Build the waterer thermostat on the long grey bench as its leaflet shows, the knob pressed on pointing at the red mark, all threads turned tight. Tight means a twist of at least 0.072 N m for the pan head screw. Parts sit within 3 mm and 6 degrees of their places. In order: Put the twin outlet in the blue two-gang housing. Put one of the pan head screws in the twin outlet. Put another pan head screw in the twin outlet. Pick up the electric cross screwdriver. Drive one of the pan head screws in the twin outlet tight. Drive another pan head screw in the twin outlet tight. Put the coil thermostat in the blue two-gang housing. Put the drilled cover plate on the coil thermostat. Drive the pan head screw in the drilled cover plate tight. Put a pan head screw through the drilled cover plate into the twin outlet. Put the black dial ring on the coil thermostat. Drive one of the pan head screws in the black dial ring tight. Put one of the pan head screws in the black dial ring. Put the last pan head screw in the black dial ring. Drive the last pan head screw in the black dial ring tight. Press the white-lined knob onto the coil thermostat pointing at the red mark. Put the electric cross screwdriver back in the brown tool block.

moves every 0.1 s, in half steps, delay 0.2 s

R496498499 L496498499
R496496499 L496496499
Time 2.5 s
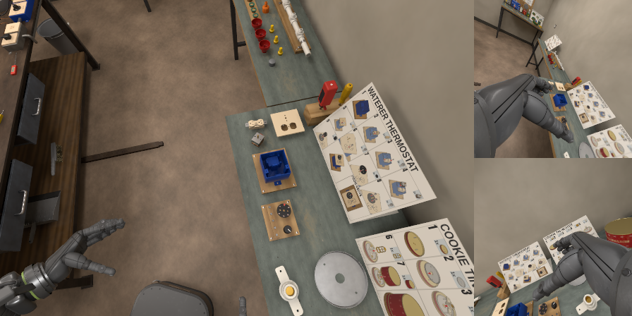C566 R510635231531537588594500467081t513490603i518589604m503590605r489590602l476588586e494626130 L433630261595531505512479403080t513510603i518411604m503411605r489410602l476412586e325622261

R497488497e500490500 L496488499e500490500
R497476497e500478500 L497478497e500478500
R497462497e500464500 L497464497e502464501
R497452497e501454503 L497452497e502454501
R496440499e501446503 L496440499e500446500
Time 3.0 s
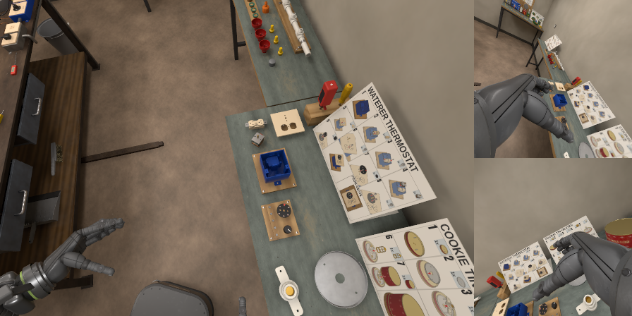C566 R510634231531537588594500467081t513490603i518589604m503590605r489590602l476588586e494625130 L433629261595532505512479403080t513510603i518411604m503411605r489410602l476412586e325620261

R498432499e499442502 L496432499e501440498
R498434499e499442502 L496434499e501442498
R497438497e500444500 L497438497e500444500
R497440497e500444500 L497442497e502444501
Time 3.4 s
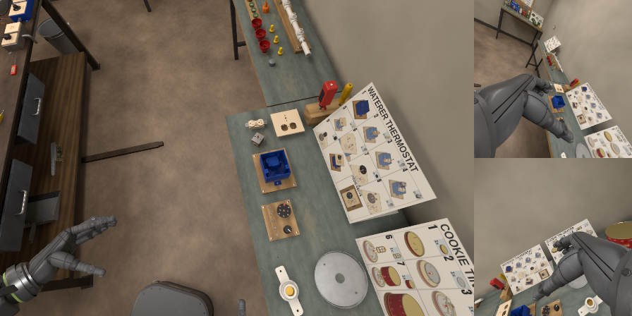C566 R509625231531537588594500467081t513490603i518589604m503590605r489590602l476588586e494617130 L433620261595532505512479403080t513510603i518411604m503411605r489410602l476412586e325612261

R497440497e500442500 L499442497e502444501
R496440499e501442503 L498440499e500442500
R496442499e501442503 L496444499e500444500
R496442499e501444503 L496442499e500444500
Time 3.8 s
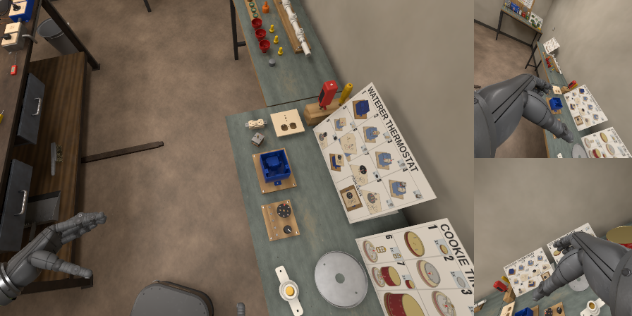C566 R510615231531537588594500467081t513490603i518589604m503590605r489590602l476588586e494608130 L433610261595532505512479403080t513510603i518411604m503411605r489410602l476412586e325603261

R496444499e500444500 L497444497e500446500
R497446497e500446500 L497446497e500448500
R497444497e500446500 L497444497e500446500
R497442497e502446501 L496444499e500446500
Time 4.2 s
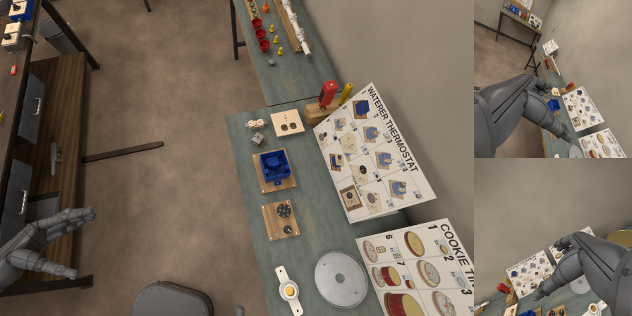C566 R509606231531537588594500467081t513490603i518589604m503590605r489590602l476588586e494599130 L433601261595532505512479403080t513510603i518411604m503411605r489410602l476412586e325594261

R496442499e501444503 L496442499e500444500
R496442499e501444503 L496444499e500446500
R496444499e502446501 L496446499e500446500
R497444497e500446500 L497444497e502446501
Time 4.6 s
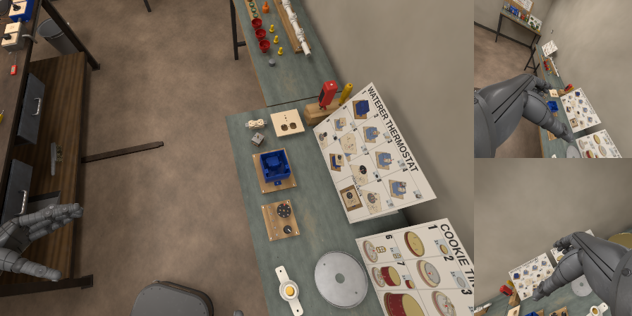C566 R510599231531537588594500467081t513490603i518589604m503590605r489590602l476588586e494590130 L433594261595532505512479403080t513510603i518411604m503411605r489410602l476412586e325585261

R497446497e502446501 L497446497e501446503
R497442497e502442501 L497442497e502444501
R496442499e501442503 L497444497e499444502
R496448499e502444501 L496448499e499446502
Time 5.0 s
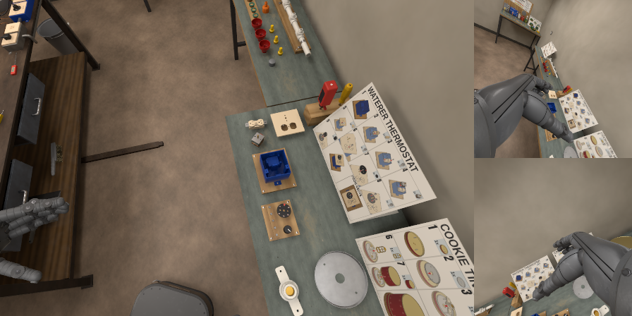C566 R510589231531537588594500467081t513490603i518589604m503590605r489590602l476588586e494582130 L433584261595532505512479403080t513510603i518411604m503411605r489410602l476412586e325577261

R496458499e502450501 L496458499e499452502
R497472497e502464501 L496472499e499466502
hold
hold
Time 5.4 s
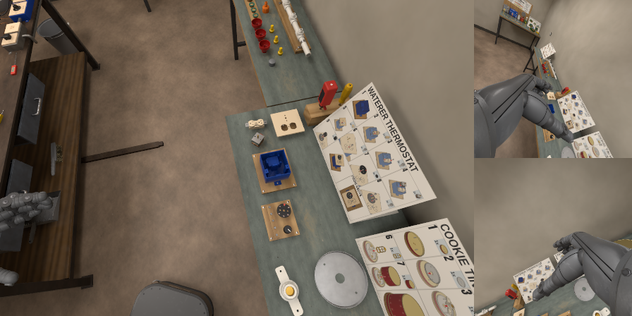C566 R510581231531537588594500467081t513490603i518589604m503590605r489590602l476588586e494573130 L433576261595532505512479403080t513510603i518411604m503411605r489410602l476412586e325568261

hold
hold
hold
L493500502501502503500
L489508509503504505500
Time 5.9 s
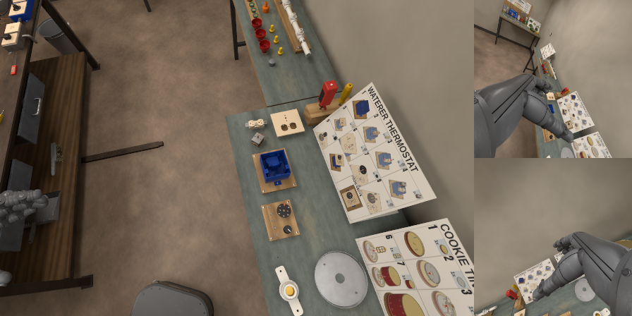C566 R510579231531537588594500467081t513490603i518589604m503590605r489590602l476588586e494570130 L433574261595532505512479403080t513510603i518411604m503411605r489410602l476412586e325566261

L481520521503510509500e477534514
L470534535503514516500e465552518
L460550546506520521500e451570522
L448566557509524526500e439584520
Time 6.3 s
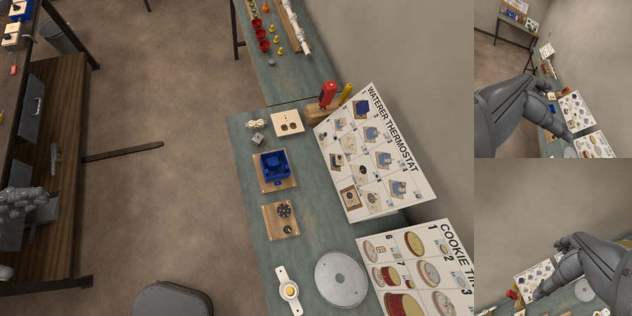C566 R510579231531537588594500467081t513490603i518589604m503590605r489590602l476588586e494570130 L432576263594535503510480402080t513510603i518411604m503411605r489410602l476412586e324567262

L437582564512530527500e426596514
L424598568516534530500e415608504
L410614570519538531500e406614491
L396630570525540533500e395618475
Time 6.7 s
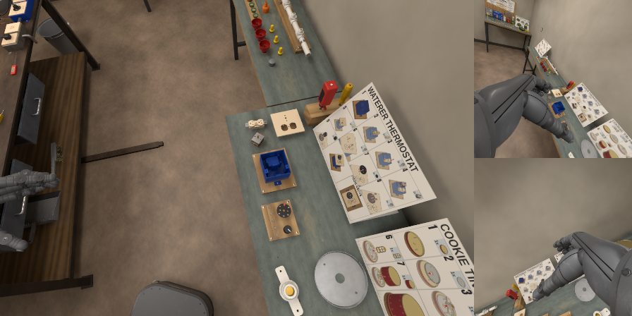C566 R510579231531537588594500467081t513490603i518589604m503590605r489590602l476588586e494570130 L424587272588547492499486401080t513510603i518411604m503410605r489410602l476412586e315580265

L382644565529542533500e389616458
L368656557535542534500e384612437
Re501498503 L355664546539542536500e385598419
L345670532545542537500e388578403
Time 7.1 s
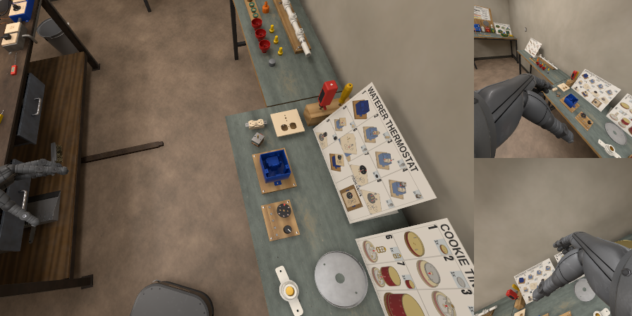C566 R510579231531537588594500467081t513490603i518589604m503590605r489590602l476588586e494571129 L410606282577562482481495402080t513510603i518411604m503410605r489410602l476412586e299598263

L336668519548540541500e396554393
L332666505549540543500e404530387
L330654492550540547500e415510387
L333640482549540549500e426490390
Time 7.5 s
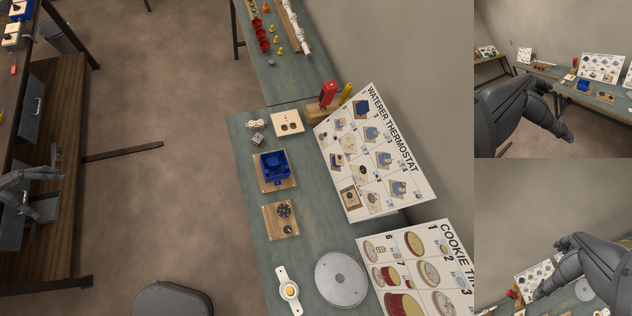C566 R509579231531537588594500467081t513490603i518589604m503590605r489590602l476588586e494570129 L383636289556581484456513411080t513510603i518411604m503410605r489410602l476412586e280612248

L338624473546540553500e438474398
L348606468544540552500
L360586466539538550500
L374568466533536546500
